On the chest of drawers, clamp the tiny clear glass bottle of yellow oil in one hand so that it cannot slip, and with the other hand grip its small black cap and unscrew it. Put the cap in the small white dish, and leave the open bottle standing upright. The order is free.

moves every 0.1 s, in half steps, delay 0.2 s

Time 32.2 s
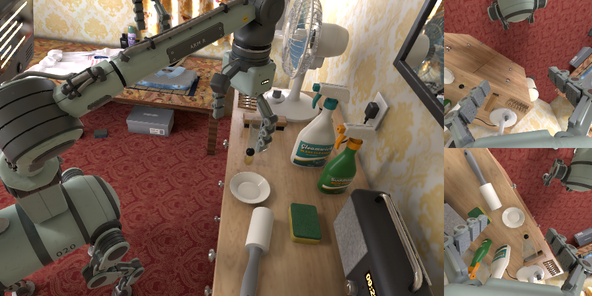C542 R516594369500600500436500577116e449558322 L458584456500600500436500577116e377548463

hold
Le502504513
Le508512530
Le511518541
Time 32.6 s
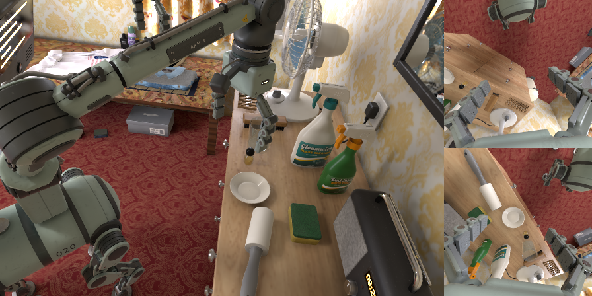C542 R516594369500600500436500577116e449558322 L458584456500600500436500577116e377548463

Le515522543
Le517524539
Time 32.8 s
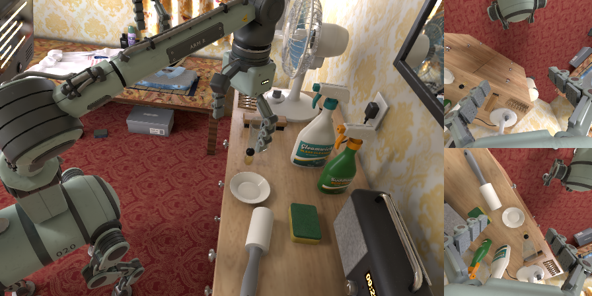C542 R516594369500600500436500577116e449558322 L458584456500600500436500577116e378549466

Le518526538
Le521528535
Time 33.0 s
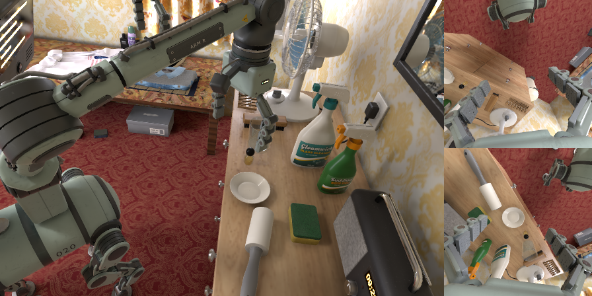C542 R516594369500600500436500577116e449557322 L458584456500600500436500577116e379551471

Le523530532
R500500500500500500460 L500502500500500500460e524532527
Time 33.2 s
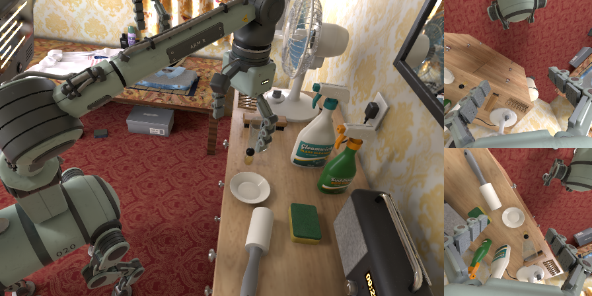C542 R516594369500600500436500577116e449557322 L458584456500600500436500577116e381554475

R501500503500504500460 L505508496499496497460e516522521
R503502506500510500460e508502502 L511516493499490495460
